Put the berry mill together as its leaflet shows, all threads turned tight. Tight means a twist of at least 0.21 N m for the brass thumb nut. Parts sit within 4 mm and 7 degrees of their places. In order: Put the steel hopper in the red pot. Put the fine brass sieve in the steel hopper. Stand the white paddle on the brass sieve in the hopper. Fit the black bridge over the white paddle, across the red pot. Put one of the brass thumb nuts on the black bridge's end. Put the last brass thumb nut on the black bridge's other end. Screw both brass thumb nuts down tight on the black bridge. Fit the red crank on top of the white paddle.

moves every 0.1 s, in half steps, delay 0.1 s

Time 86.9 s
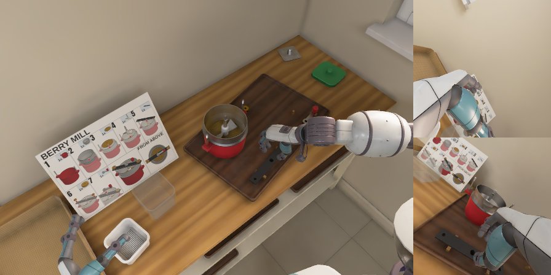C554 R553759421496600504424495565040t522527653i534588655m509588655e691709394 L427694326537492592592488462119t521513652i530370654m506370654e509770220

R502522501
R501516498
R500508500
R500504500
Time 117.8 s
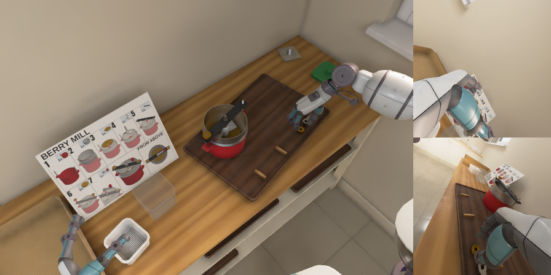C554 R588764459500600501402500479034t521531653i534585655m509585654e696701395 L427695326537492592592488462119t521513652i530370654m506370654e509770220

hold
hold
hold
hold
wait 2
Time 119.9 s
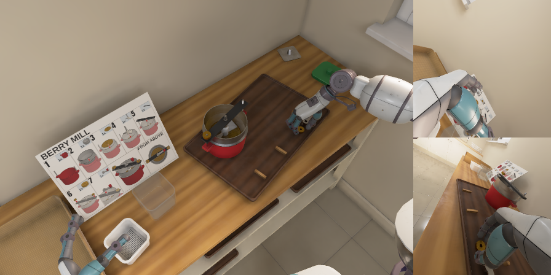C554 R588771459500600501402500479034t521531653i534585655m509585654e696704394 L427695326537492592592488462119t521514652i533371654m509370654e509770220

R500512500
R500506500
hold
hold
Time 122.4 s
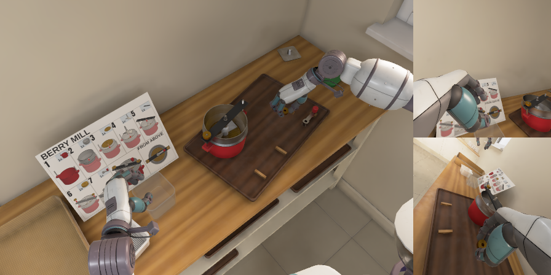C554 R563742461494599514402497481021t522538653i533577655m508580654e684695403 L450705361526580554553535423036t522472653i534416655m509415654e458738220

R414434512498502499500e426470535 L527506540482510530500t500498500i500499500m500499500
R414438512490502497500e412464537 L526506542482512530500m500499500
R407448514487504496500e399468535 L526508542483512532500
R407466514487504494500e392474528 L529508541484510531500e438424543
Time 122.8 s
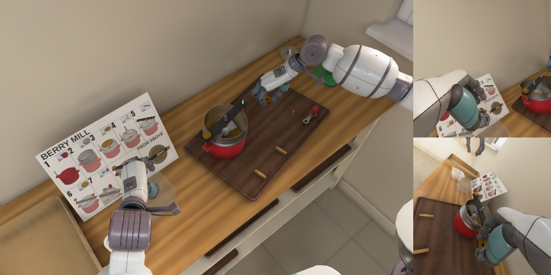C554 R545728464495599510402497482021t522538653i533577655m508580654e665688411 L455707369510591541537535414034t522469653i534415655m509415654e442722226

R430486509491502495500 L526508538487504521500
R456496505495500496500 L523504533489500513500e455436542
R473502504496500499500t500511497m500494498 L524504529491498510500e457428537
R473498504496502499500t499508498i500496499m500495498 L522504528493496510500e463438543
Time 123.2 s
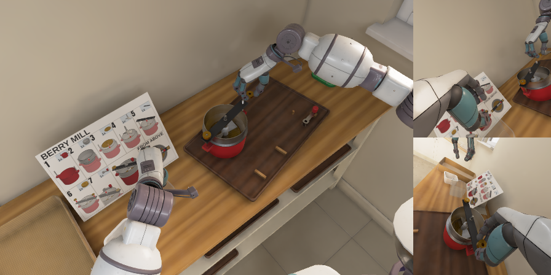C554 R532725465499600503401500484021t522538653i533577655m508580654e652686413 L459709376497595532530531410034t522469653i534415655m509415654e434711234

R478504503 L520508530494490506500e481486559
R485514501 L519512531494484500500e505550582
R492514504500500500500t500509498 L520510536497478497500e521578597
R497516501 L525512540495474496500e525574607
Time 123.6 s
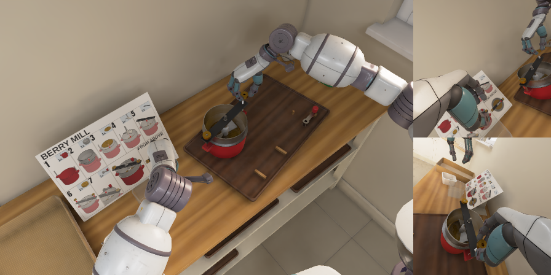C554 R527726466500600501401500484021t521537653i534577655m509580654e646686414 L463711381491596526536528411034t522469653i534415655m509415654e430708247

R501516498 L531514546494470494500
R500508500 L534512551494466492500
Rt500510497m500494498 L533514553494462492500
Rt500511497 L533516553494462494500
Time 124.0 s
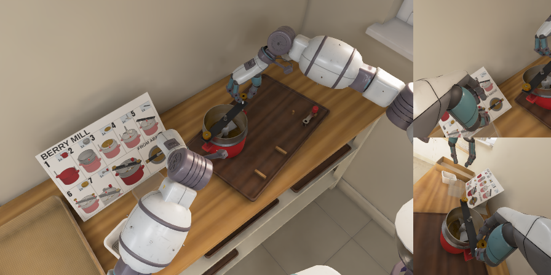C554 R527729466500600501401500484021t521537653i534576655m509580654e646687413 L469713391490597521556523420034t522469653i534415655m509415654e436722272

R500498500i499495498 L533516553494462494500
L533514548494466494500e540512605
L528510538496474494500e502466572
L520506530497480497500e463416543
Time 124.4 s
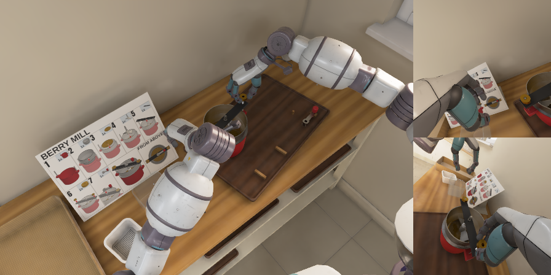C554 R527730466500600501401500484021t521537653i534576654m509580654e646688413 L476716402491599514576516437034t522469653i534415655m509415654e446728297

L513506525497482497500e450388532
L513506525497480495500e457386535
L517508526498480493500e470392541
L519508531498480493500e481398546
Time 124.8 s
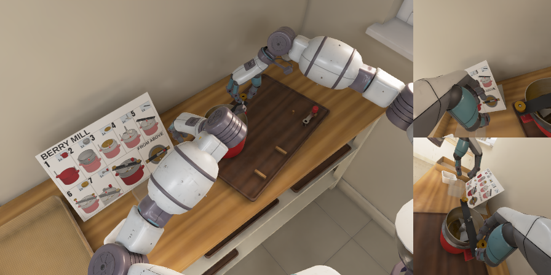C554 R527729466500600501401500484021t521537653i534576654m509580654e646688413 L480718408491599510587512452034t522469653i534415655m509415654e436702309

L521508534496478494500e494406553
L524508537496474492500e507406563
L528510543496470492500e519408571
L529514547494468492500e530416577
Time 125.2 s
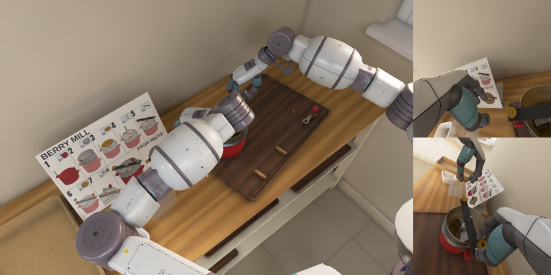C554 R527729466500600501401500484021t521537653i534576654m509580654e646688413 L485721416494600506595507468034t522469653i534415655m509415654e438682322

L532512550494466492500e540426578
L530512545494468492500e541448568
L523512539496474494500e539466557
L514518523497482497500e524480535
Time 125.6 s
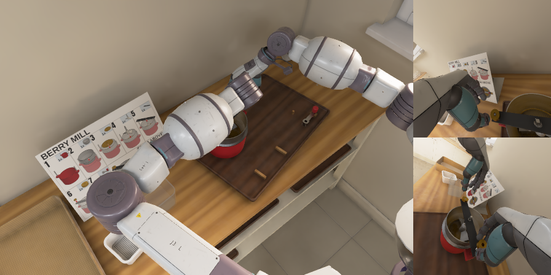C554 R527730466500600501401500484021t521537653i534576654m509580654e646688413 L491724426499600501600501492034t522469653i534415655m509415654e446669337

L508522509499492497500e512490514
L501520503e503490503
L500516500e500488500
L501512498e498494499
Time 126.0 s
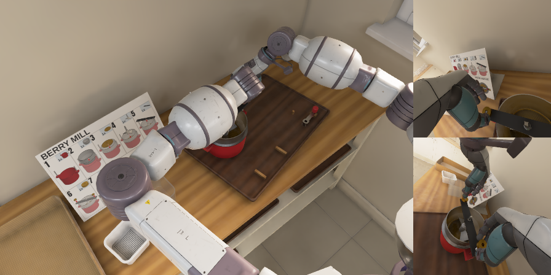C554 R527729466500600501401500484021t521537653i534576654m509580654e646688413 L493728428500600500600500498034t522469653i534415655m509415654e448667340

Le498496499
hold
hold
L498500499
